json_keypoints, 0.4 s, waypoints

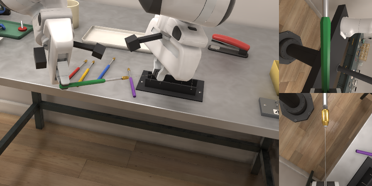R 606 -123 130, -15 19 -97, 79 62 0, 3. L 471 57 135, -64 -51 -58, -45 -37 82, 8. Camera -57 -245 516, 81 20 -56, 29 -95 8
{"right": {"points": [624.0, -145.0, 246.5, 596.9, -129.7, 130.0, 615.1, -115.4, 129.9]}, "left": {"points": [547.7, 118.4, 204.5, 465.1, 52.0, 146.6, 477.5, 62.2, 123.8]}}

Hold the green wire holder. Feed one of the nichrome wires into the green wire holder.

{"right": {"points": [622.6, -143.1, 246.5, 594.2, -128.6, 130.1, 614.7, -112.5, 130.0]}, "left": {"points": [547.8, 118.2, 204.4, 466.9, 53.2, 143.3, 475.8, 60.5, 127.0]}}
